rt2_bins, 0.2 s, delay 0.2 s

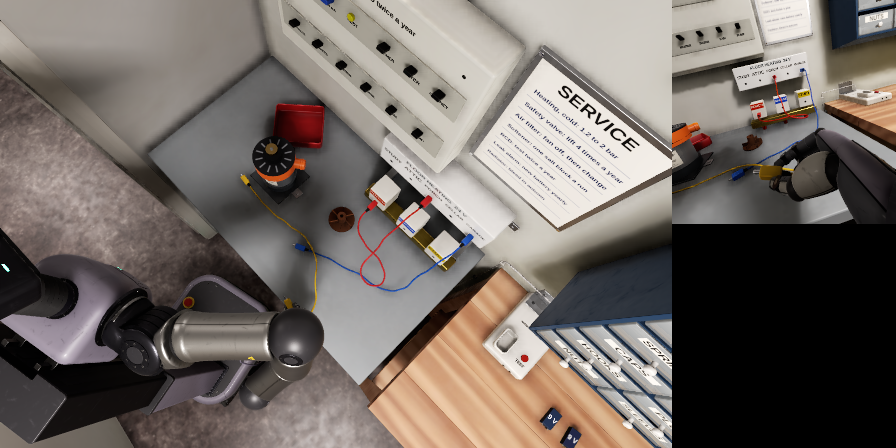R 252 -310 103, 64 62 -46, 70 -71 2, 1, tips 7 30 104, 13 50 106, 6 38 54, -8 36 47. Base. Camera 232 -443 1154, 23 14 -96, 53 -85 1

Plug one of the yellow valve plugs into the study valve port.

0 97 115 139 124 134 131 254 128 129 127 128 128 127 128 128 128 128 128 128 128 128 128
